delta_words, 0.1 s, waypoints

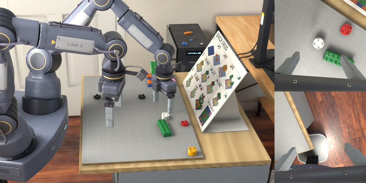R -64 743 1193, 0 100 0, -17 0 -99, 110. L 111 943 1577, 1 100 1, 51 0 -86, 93. Base. Camera 1031, 0 49 87, 100 -1 0

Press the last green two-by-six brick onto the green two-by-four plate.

R right 0 tipaway 0 L right 2 down 7 near 33 cw 7 B500500500
